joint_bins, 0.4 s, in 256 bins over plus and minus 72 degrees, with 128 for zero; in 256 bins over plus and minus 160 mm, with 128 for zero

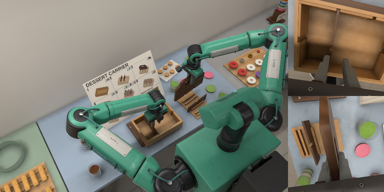R joints 120 48 -121 116 -75 75 -35, 512 -232 157, 0 0 -100, 99 11 0, 12. L joints 104 26 -109 123 -86 72 -85, 426 56 92, 0 0 -100, 3 -100 0, 26. Torso joints 567. Base. Camera -158 456 1280, 52 -30 -80, -53 -84 -3

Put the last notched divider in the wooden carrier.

130 118 134 98 140 142 115 0 130 107 134 114 135 129 174 61 129 128 128 128
